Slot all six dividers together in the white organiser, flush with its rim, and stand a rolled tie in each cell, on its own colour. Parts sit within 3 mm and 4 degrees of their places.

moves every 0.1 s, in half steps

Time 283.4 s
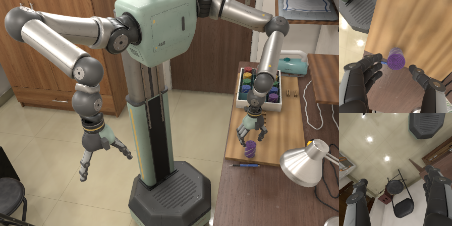C538 R440669415500600500577500564126t500425645i523574647m500574647r477574647e391577468 L577747514500600499600500509060t500540645i523462647m500462646r477462647e608639571

L501530504e492510489
L501534504e490514487
L502530502
L501520504
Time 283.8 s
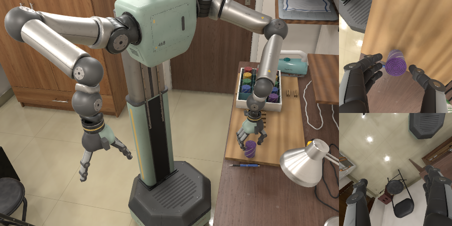C538 R440669415500600500577500564126t500425645i523574647m500574647r477574647e391576468 L578754514500600500600500509060t500540645i523462647m500462646r477462647e606642570

L500508502
hold
hold
Lt500498500i500502500m500502500r500502500
Lt500495500i500505500m500505500r500505500
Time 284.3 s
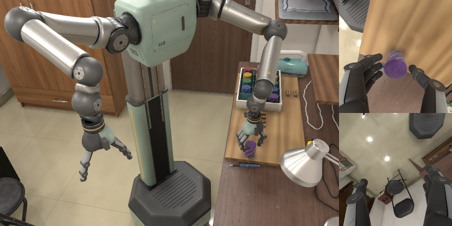C538 R440669415500600500577500564126t500425645i523574647m500574647r477574647e391576468 L578755514500600499600500509059t500540645i523463647m500463646r477463647e606643570

hold
Lt500495500i500505500m500505500r500505500
Lt500495500i500505500m500505500r500505500
Lt500495500i500505500m500505500r500505500
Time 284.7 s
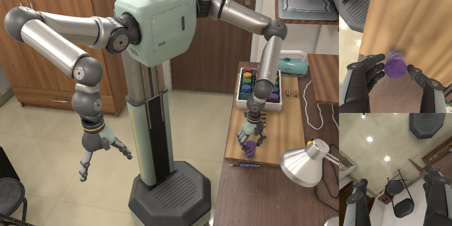C538 R440669415500600500577500564126t500425645i523574647m500574647r477574647e391576468 L578755514500600499600500509048t500534645i523469647m500468647r477469647e606643570

Lt500495500i500505500m500505500r500505500
Lt500500499i500505500m500499500r500506500
Li500505500r500506500
Lt500501500i500505500r500506500
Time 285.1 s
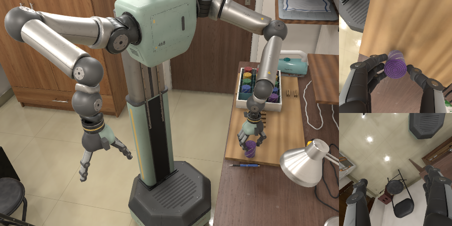C538 R440669415500600500577500564126t500425645i523574647m500574647r477574647e391576468 L578755514500600499600500509049t500534645i523475647m500468647r477475647e606643570

Li500505500m500501500r500506500
Li500505500r500506500
Li500505500r500506500
Li500505500r500503500
Li500501500
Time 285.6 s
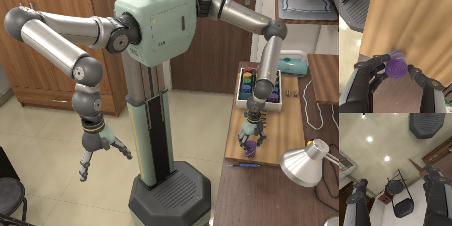C538 R440669415500600500577500564126t500425645i523574647m500574647r477574647e391576468 L578755514500600499600500509049t500535645i523480647m500468647r477481647e606643570

Lt500492499i500502499m500503500r500503499
Lt500486497i500505498m500507499r500507498
Lt500481495i500508497m500509498r500509496
L499496504t500483495
L499478504i500510497m500509498r500511496
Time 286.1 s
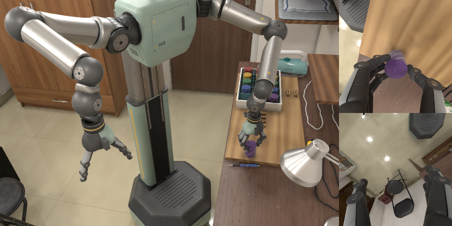C538 R440669415500600500577500564126t500425645i523574647m500574647r477574647e391576468 L578755514500600499600500509045t500533645i523480646m500470647r477481647e606642570

L501456504t500483496r500511497
L502430514
L503414530
L508428562
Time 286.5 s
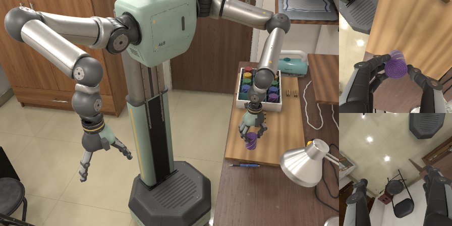C538 R440669415500600500577500564126t500425645i523574647m500574647r477574647e391576468 L578742517500600499600500509044t500533645i523481646m500470647r477481647e610635575

L513454591
L515478605e524476587
L514490609
L514496609
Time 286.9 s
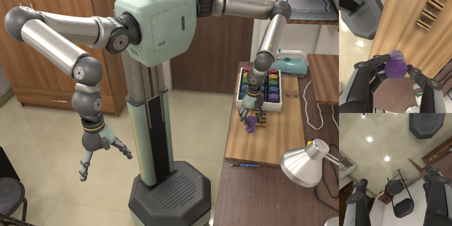C538 R440669415500600500577500564126t500425645i523574647m500574647r477574647e391576468 L581735538500600499600500509044t500533645i523481646m500470646r477481647e616630595

L514500609502500500500
L514500609
L514500607
L514500607
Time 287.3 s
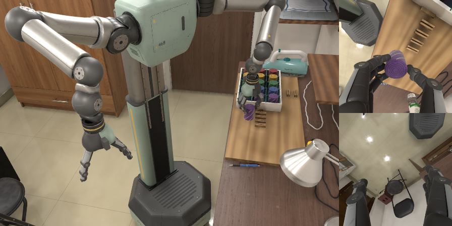C538 R440669415500600500577500564126t500425645i523574647m500574647r477574647e391576468 L584735561500600500600500509044t500533645i523481646m500470646r477481647e615628619

L514500611
L514498609
L514500609
L514500609
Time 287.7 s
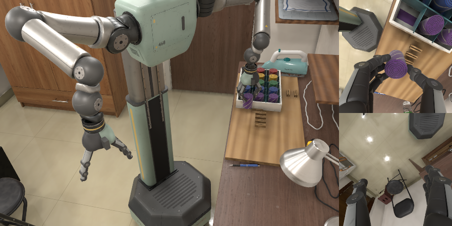C538 R440669416500600500577500564126t500425645i523574647m500574647r477574647e391576468 L587735585500600500600500509044t500533645i523481646m500470646r477481647e606624646

L514500607
L514504607
L513510601e426474579
L509516580
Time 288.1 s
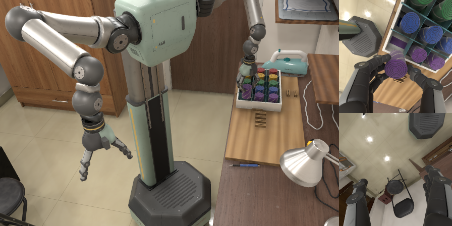C538 R440669416500600500577500564126t500425645i523574647m500574647r477574647e391576468 L590736608500600500600500509044t500532645i523481646m500470646r477482647e591617666

L506518550500500498500
L502512522
L501504506
hold
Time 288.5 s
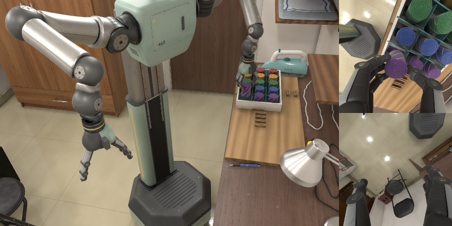C538 R440669415500600500577500564126t500425645i523574647m500574647r477574647e391576468 L591739614500600499600500509044t500532645i523481646m500470646r477482647e587616670

hold
hold
hold
hold
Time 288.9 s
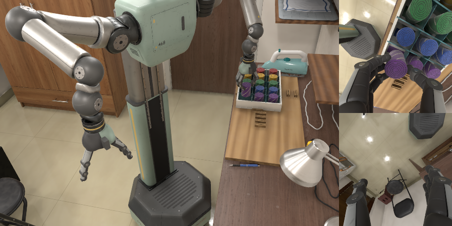C538 R440669416500600500577500564126t500425645i523574647m500574647r477574647e391576468 L591739614500600499600500509044t500532645i523481646m500470646r477482647e587616670

L496500499
hold
L498498500
hold
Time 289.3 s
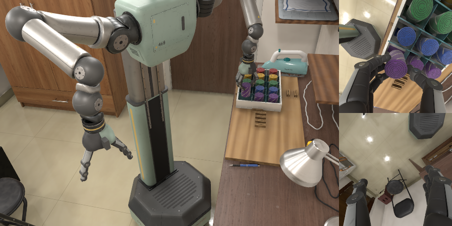C538 R440669415500600500577500564126t500425645i523574647m500574647r477574647e391576468 L591739614500600500600500509044t500532645i523481646m500470646r477482647e587616670

hold
L498516502
L498534502
L500552500
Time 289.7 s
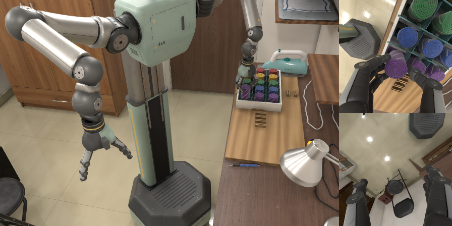C538 R440669416500600500577500564126t500425645i523574647m500574647r477574647e391576468 L591744614500600500600500509044t500532645i523481646m500470646r477482647e590617668

L500562500
L498552502500502500500
L498530502
L498514502
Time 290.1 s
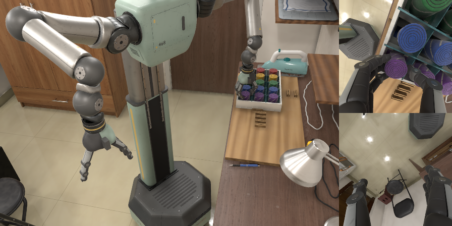C538 R440669415500600500577500564126t500425645i523574647m500574647r477574647e391576468 L591754614500600500600500509044t500532645i523481646m500470646r477482647e597621660

L498504500t500487497i500506498m500507498r500508497
Lt500496499i500502499m500502499r500503499
Lt500501500i500499500m500499500r500499500
hold
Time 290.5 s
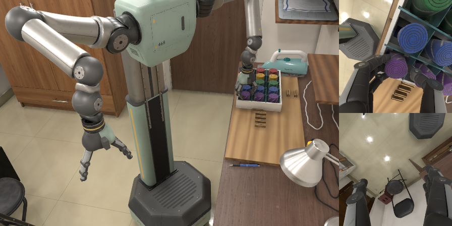C538 R440669416500600500577500564126t500425645i523574647m500574647r477574647e391576468 L591754614500600500600500509047t500534645i523481646m500470646r477481647e597621660

Li500499500m500499500r500499500
Lt500501500i500498500m500498500r500499500
Lt500503500i500496500m500496500r500496500
Lt500507500i500489500m500493500r500490500
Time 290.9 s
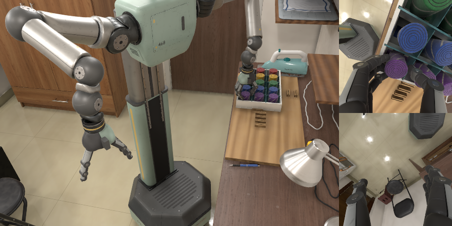C538 R440669416500600500577500564126t500425645i523574647m500574647r477574647e391576468 L591754614500600500600500509051t500536645i523478646m500467646r477479647e597621660

L498500502t500509500i500483500r500484499
L498500502t500506500r500485499
Lt500502500i500492500m500499500r500491500
Lt500499500m500501500
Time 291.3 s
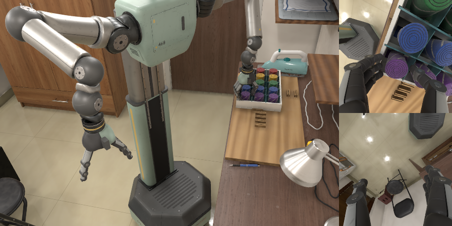C538 R440669415500600500577500564126t500425645i523574647m500574647r477574647e391576468 L591754614500600500600500509061t500541645i523464646m500463646r477464647e597621660

Lt500497500
Lt500497500
Lt500497500
hold
L498496502t500498500
L498482502
L500460502500498500500t500502500i500498500m500498500r500498500e485482519
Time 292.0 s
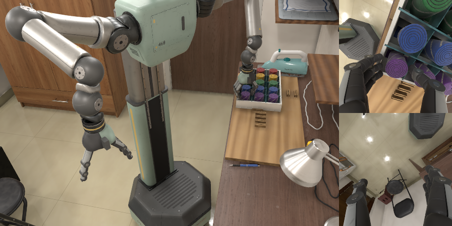C538 R440669415500600500577500564126t500425645i523574647m500574647r477574647e391576468 L591753614500600500600500509057t500539645i523464646m500463646r477463647e596620661

L503432506500494500500t500505500i500494500m500494500r500494500
L508414511500488500500t500509500i500491500m500491500r500491500
L517418517500478500500t500511500i500489500m500489500r500489500
L524432524500470500500t500512500i500488500m500488500r500488500
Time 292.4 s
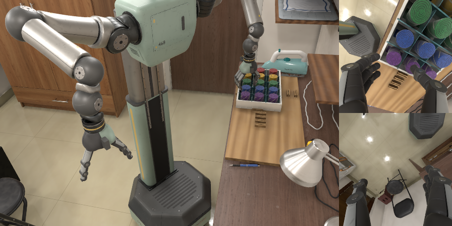C538 R440669416500600500577500564126t500425645i523574647m500574647r477574647e391576468 L593737616500600500598500518072t500545645i523456646m500456646r477456647e586612670

L529452526500466500500t500513500i500488500m500488500r500488500
L533464527500464500500t500511500i500490500m500490500r500490500
L531470527500466500500
L531470527500464500500
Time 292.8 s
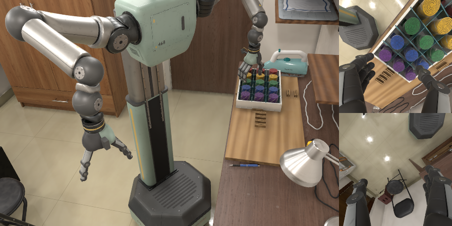C538 R440669415500600500577500564126t500425645i523574647m500574647r477574647e391576468 L600728622500600500590500543097t500557645i523443647m500443647r477443647e579608676

L527470528500466500500e474496516
L527472528500466500500
L529472528500464500500
L529470528500464500500
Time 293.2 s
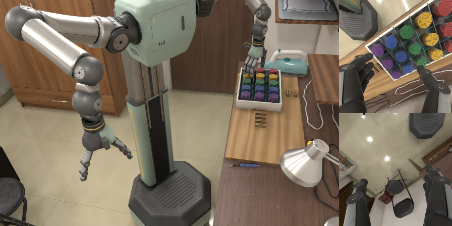C538 R440669416500600500577500564126t500425645i523574647m500574647r477574647e391576468 L606722627500600500576500565099t500559645i523443646m500442647r477442647e574607679

L531470527500466500500
L529472526500468500500
L522478523500472500500
L515482520500478500500
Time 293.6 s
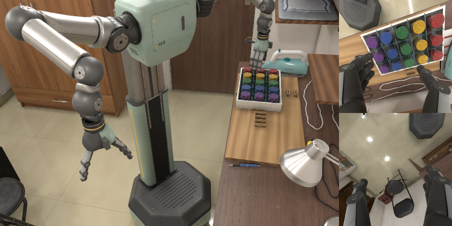C538 R440669415500600500577500564126t500425645i523574647m500574647r477574647e391576468 L613716633500600500557500582099t500559645i523443646m500442647r477442647e571605680

L508490511
L503496504
L500500500500500500500
L498500500
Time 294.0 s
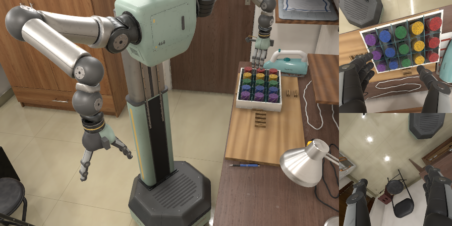C538 R440669416500600500577500564126t500425645i523574647m500574647r477574647e391576468 L614714634500600500553500585099t500559645i523443646m500442647r477442647e571605680

hold
hold
hold
hold
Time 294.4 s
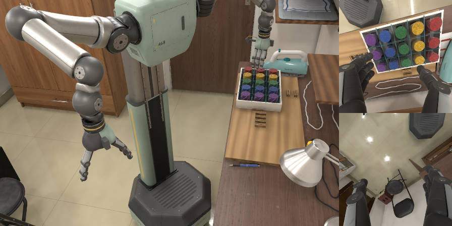C538 R440669416500600500577500564126t500425645i523574647m500574647r477574647e391576468 L614715634500600500553500585099t500559645i523443646m500442647r477442647e571605680

hold
hold
hold
hold
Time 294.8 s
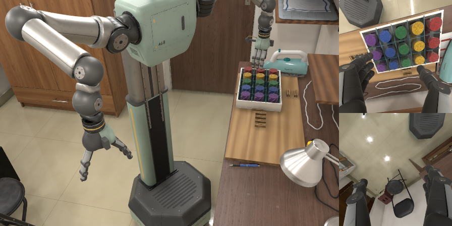C538 R440669416500600500577500564126t500425645i523574647m500574647r477574647e391576468 L614715634500600500553500585099t500559645i523443646m500442647r477442647e571605680

done
